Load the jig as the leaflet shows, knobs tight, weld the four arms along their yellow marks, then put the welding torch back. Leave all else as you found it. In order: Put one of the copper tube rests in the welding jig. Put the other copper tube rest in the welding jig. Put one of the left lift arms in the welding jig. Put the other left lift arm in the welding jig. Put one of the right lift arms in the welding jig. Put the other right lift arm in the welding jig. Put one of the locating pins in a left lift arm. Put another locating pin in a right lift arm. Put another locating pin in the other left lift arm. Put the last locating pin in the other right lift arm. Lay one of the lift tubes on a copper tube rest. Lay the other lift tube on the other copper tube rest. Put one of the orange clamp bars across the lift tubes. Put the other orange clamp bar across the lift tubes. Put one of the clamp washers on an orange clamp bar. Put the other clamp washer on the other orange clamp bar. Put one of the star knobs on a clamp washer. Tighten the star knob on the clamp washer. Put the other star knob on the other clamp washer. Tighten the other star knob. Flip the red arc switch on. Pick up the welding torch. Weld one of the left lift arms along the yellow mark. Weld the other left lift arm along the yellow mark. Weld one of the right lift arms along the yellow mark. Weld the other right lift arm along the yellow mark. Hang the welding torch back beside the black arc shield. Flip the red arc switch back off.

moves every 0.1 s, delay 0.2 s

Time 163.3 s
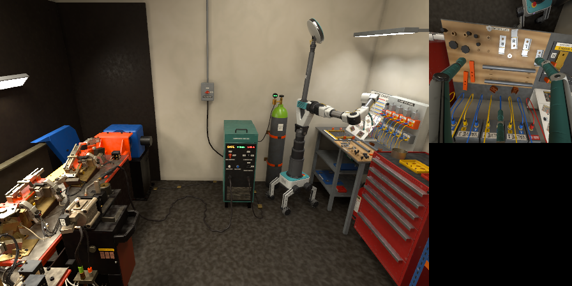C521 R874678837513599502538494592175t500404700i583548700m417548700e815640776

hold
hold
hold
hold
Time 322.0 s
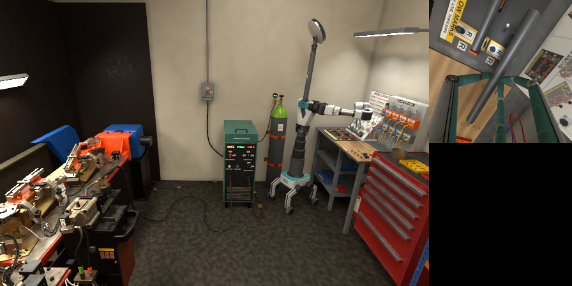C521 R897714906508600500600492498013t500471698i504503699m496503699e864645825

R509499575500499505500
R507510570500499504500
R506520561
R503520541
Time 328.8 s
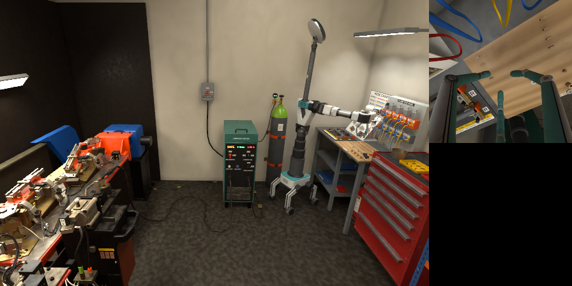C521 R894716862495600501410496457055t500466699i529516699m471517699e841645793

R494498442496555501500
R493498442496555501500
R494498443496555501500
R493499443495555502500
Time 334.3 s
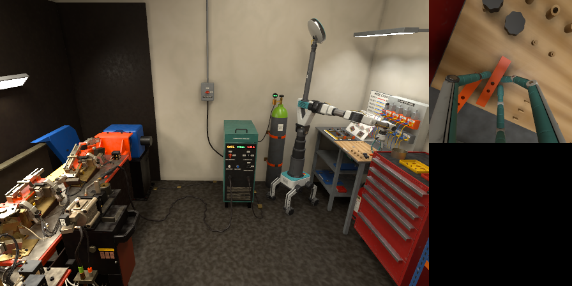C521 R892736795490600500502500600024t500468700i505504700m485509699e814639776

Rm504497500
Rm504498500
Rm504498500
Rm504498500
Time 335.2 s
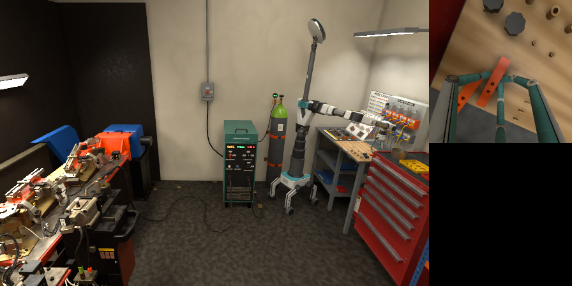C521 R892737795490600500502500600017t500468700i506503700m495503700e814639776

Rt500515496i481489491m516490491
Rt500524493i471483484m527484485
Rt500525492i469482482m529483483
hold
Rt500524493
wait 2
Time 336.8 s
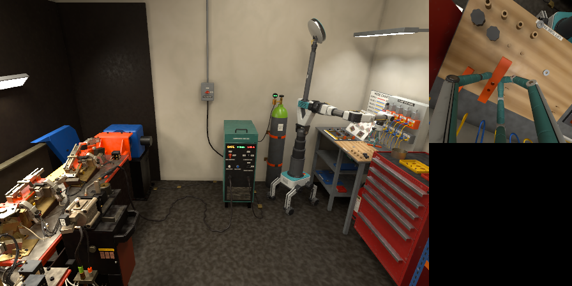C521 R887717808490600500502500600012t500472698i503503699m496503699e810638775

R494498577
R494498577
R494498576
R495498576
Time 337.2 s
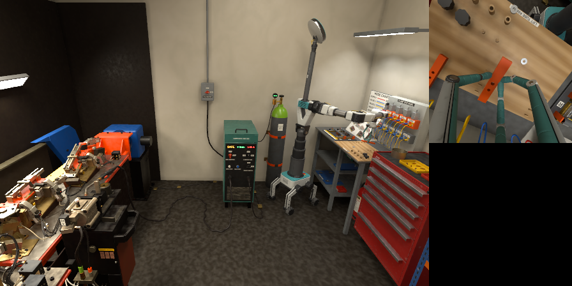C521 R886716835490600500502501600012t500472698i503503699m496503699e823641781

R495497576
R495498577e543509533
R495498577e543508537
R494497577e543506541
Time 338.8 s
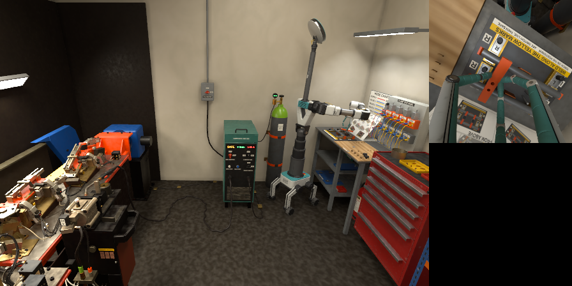C521 R882717930489599500502500600012t500472698i503503699m496503699e870650843

hold
hold
hold
hold
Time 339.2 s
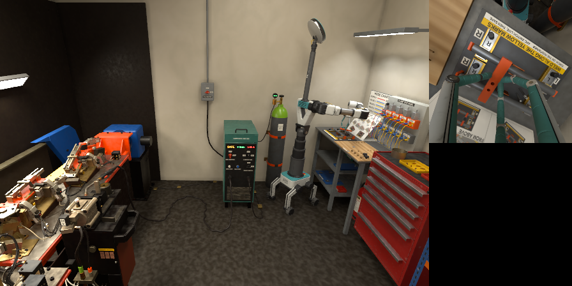C521 R882718932490599501502500600012t500472698i503503699m496503699e870650845

hold
hold
R498498500
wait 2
R498500501499499494500
R497503502499499488500
R496505502499499483500
R496506502499500482500
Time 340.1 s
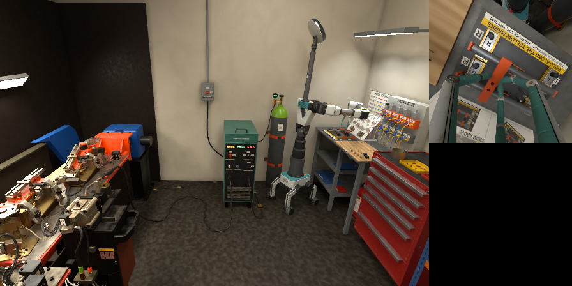C521 R882718932492600500501500600012t500472698i503503699m496503699e870650845

R497508501499500487500
R498509501
hold
hold
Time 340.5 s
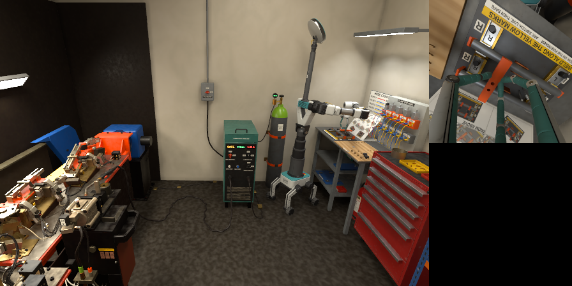C521 R882721933509600499501501600012t500472698i503503699m496503699e870649845

hold
R500503500
hold
hold
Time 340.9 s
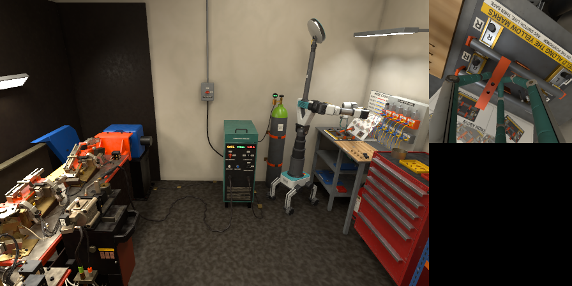C521 R882721933511599499501501600012t500471698i504502699m497503698e870649845

R499502500
hold
hold
hold
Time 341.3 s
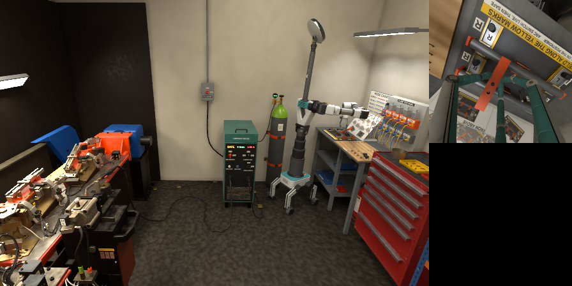C521 R882722933511599499501501600012t500472698i504502699m497503698e870649845

R499501499
R500501499
hold
R501502499
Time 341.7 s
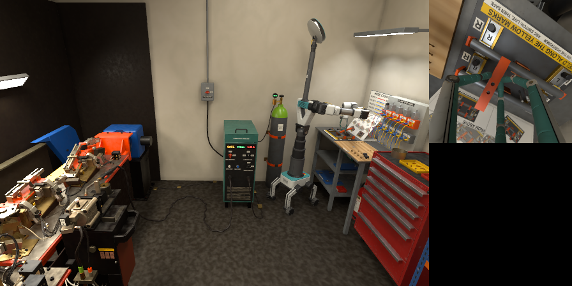C521 R882722933511599499501501600012t500472698i504503699m497503698e870649845

R501502500
hold
R501502501
hold
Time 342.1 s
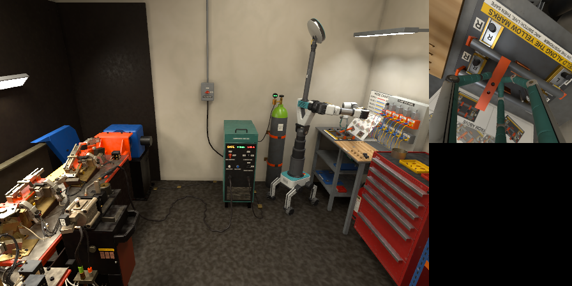C521 R882722933511599499501501600012t500472698i504503699m497503698e870649845

R500502501
hold
R499502501
hold
hold
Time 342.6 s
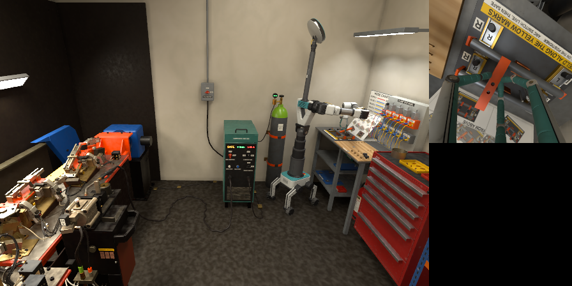C521 R882722933511599499501501600012t500472698i504502699m497503698e870649845

R499501500
hold
R500501500
hold
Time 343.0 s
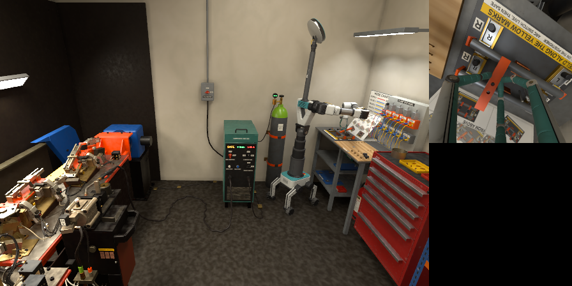C521 R882722933511599499501501600012t500472698i504502699m497503698e870649845

hold
R499502500
R498502500
hold
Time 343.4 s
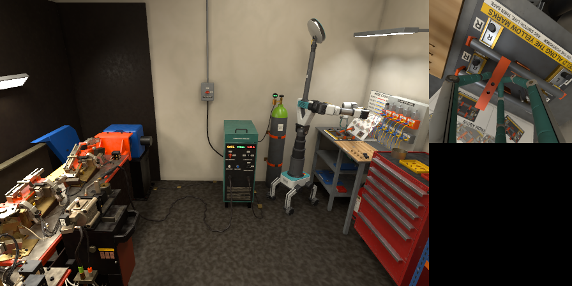C521 R882721933511599499501501600012t500472698i504502699m497503698e870649845

R498502499
R499501498
R500501498
R501501498
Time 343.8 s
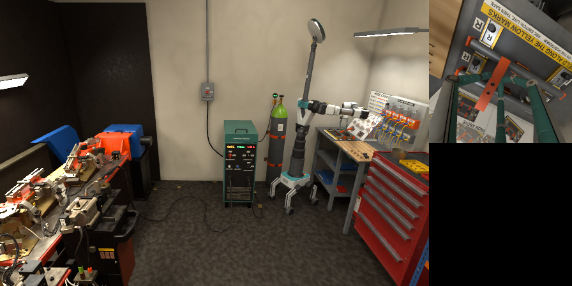C521 R882722933511599499501501600012t500472698i504503699m497503698e870649845

R502502499500500500500
R502502500
R502502501
hold
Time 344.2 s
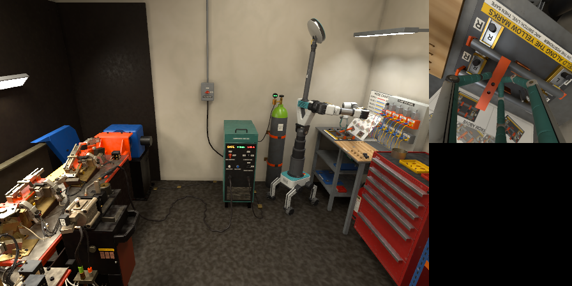C521 R882721933511599499501501600012t500472698i504503699m497503698e870649844

R501502502
R500502502
hold
R499502502
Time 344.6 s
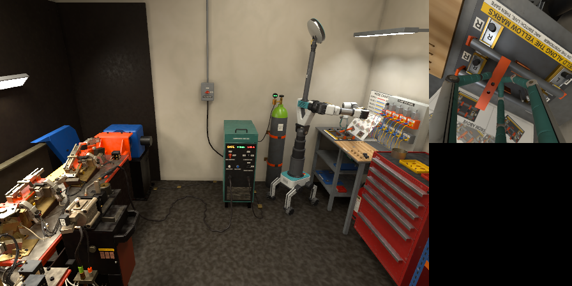C521 R882721933511599499501501600012t500472698i504502699m497503698e870649845

R498502501
hold
R498502500
hold
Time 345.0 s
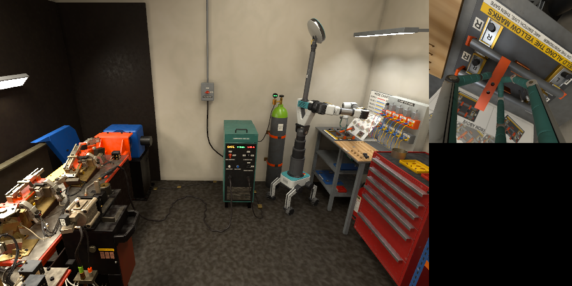C521 R882722933511599499501501600012t500471698i504502699m497502698e870650845

R500501499
hold
hold
hold
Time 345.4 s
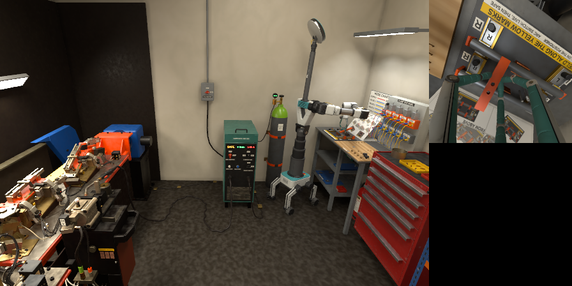C521 R882722933511599499501501600012t500472698i504503699m497503698e870650845

R500494500
R500488500
R500487500
hold
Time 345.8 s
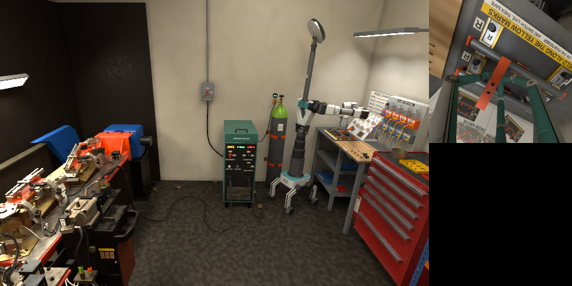C521 R882721933511599499501501600012t500472698i504503699m497503698e870649845

hold
hold
hold
R498501501
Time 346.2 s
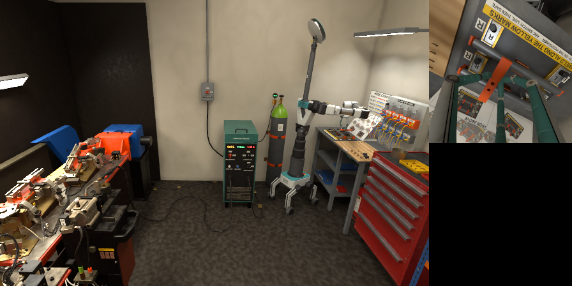C521 R882719933511599499501501600012t500472698i504503699m497503698e870648845

R498505501
R498508501
R499509501
R499506501
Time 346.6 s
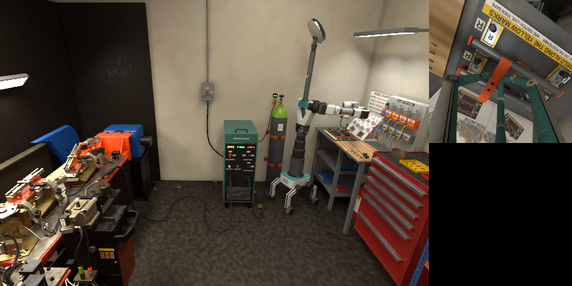C521 R882720933511599499501501600012t500472698i504503699m497503698e870649845

hold
hold
hold
hold
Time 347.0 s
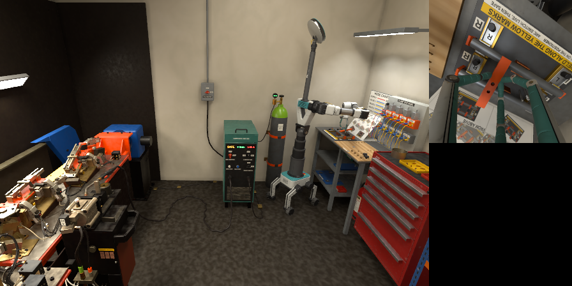C521 R882721933511599499501501600012t500472698i504502699m497503698e870650845

R499502500
R498502500
hold
hold
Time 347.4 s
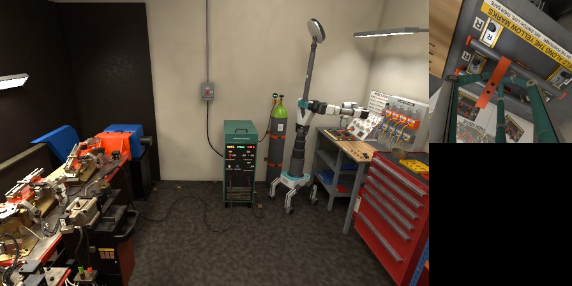C521 R882721933511599499501501600012t500472698i504503699m497503698e870650845

R499501499
R500501499
hold
R501502500
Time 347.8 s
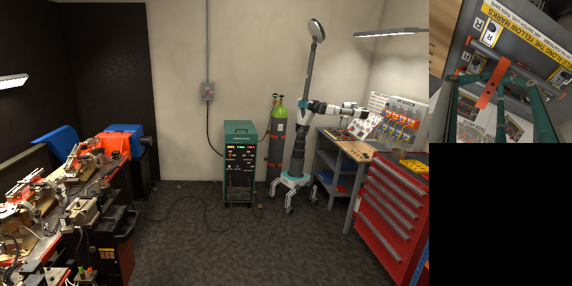C521 R882721933511599499501501600012t500472698i504503699m497503698e870650845

hold
hold
R500502501
hold
R500502502
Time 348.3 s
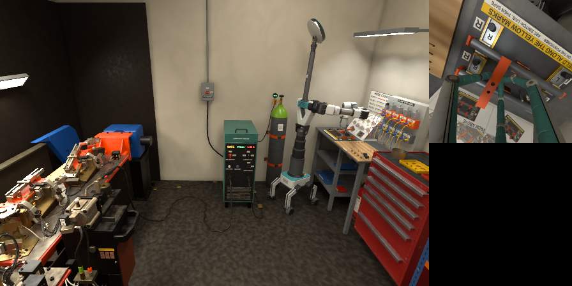C521 R882721933511599499501501600012t500472698i504502699m497503698e870650845

hold
R499502501
hold
R498502500
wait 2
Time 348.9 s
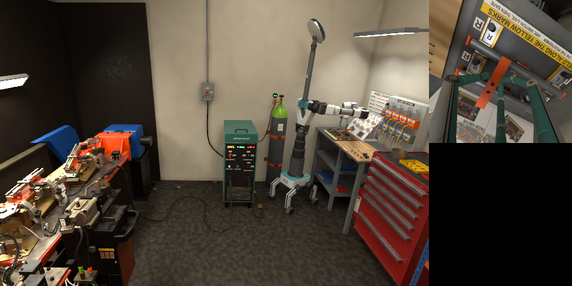C521 R882721933511599499501501600012t500472698i504502699m497503698e870650845

R500501500
hold
hold
hold
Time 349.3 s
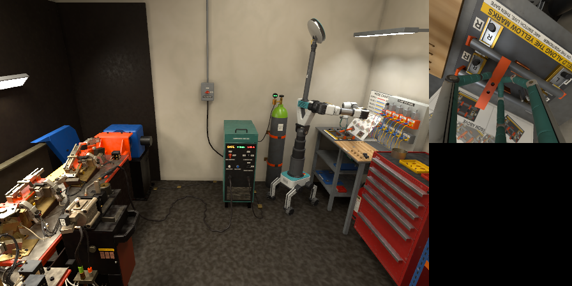C521 R882721933511599499501501600012t500472698i504503699m497503698e870650845

R498502501
R497502501
R497502500
R498502499
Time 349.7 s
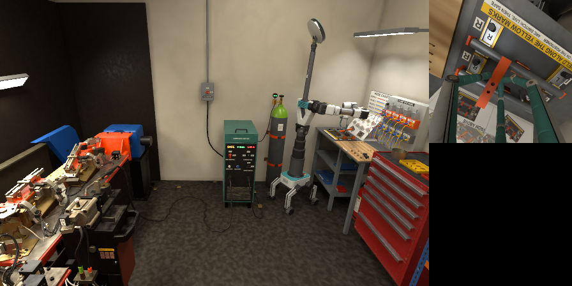C521 R882721933511599499501501600012t500472698i504502699m497503698e870650845

R499501498
R500501498
R501501499
hold
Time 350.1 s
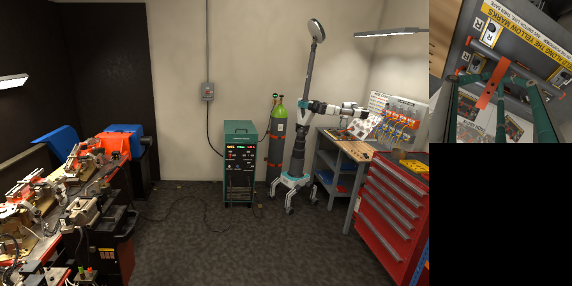C521 R882721933511599499501501600012t500472698i504503699m497503698e870650845

R502502500
R502502501
hold
R501502502
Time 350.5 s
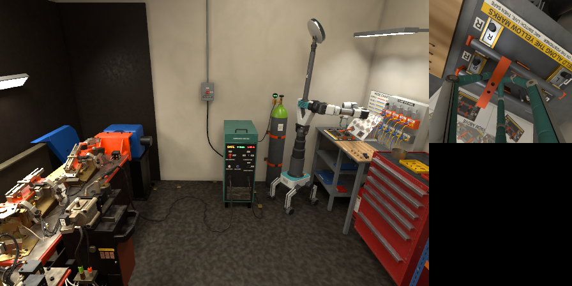C521 R882721933511599499501501600012t500472698i504503699m497503698e870650845

R500502502
R499502502
R498502502
R497502501
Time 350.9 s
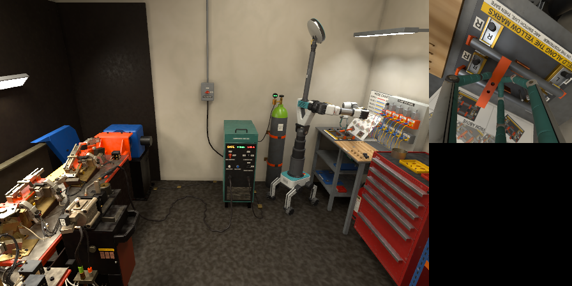C521 R882721933511599499501501600012t500472698i504502699m497503698e870650845

hold
R497502500
R498502499
R499501499
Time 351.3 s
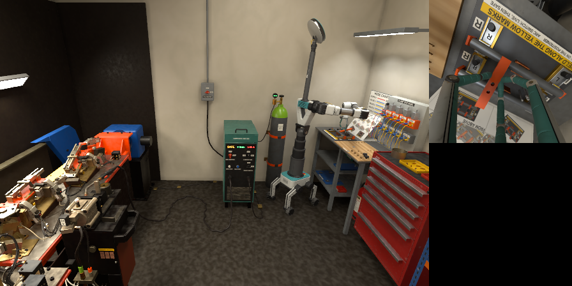C521 R882721933511599499501501600012t500472698i504502699m497503698e870650845

R500501499
hold
hold
R499494500
